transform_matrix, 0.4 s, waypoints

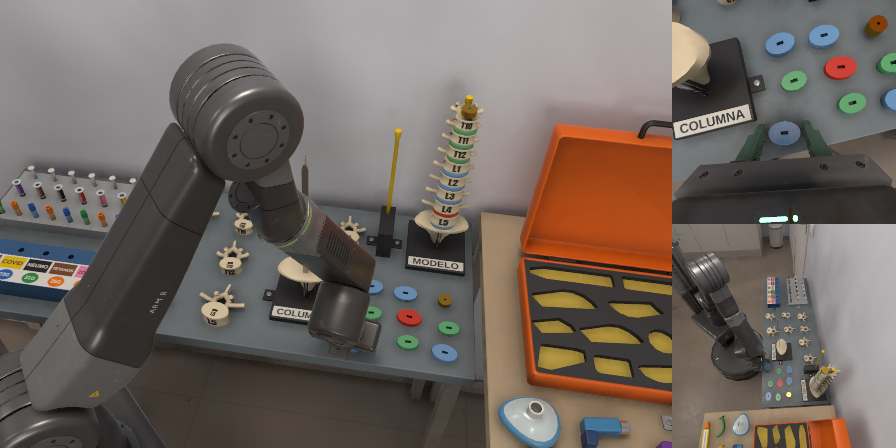R 519 -56 15, 36 22 -91, 52 -85 0, 52. Base. Camera 110 -445 903, 47 50 -72, 75 -66 3
matrix: 0.774 0.522 0.359 0.519 0.474 -0.853 0.219 -0.056 0.421 0.001 -0.907 0.015; gripper: 0.052
base: 0.000 0.000 0.000

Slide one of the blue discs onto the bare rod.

matrix: 0.774 0.522 0.359 0.519 0.474 -0.853 0.219 -0.056 0.421 0.001 -0.907 0.025; gripper: 0.043
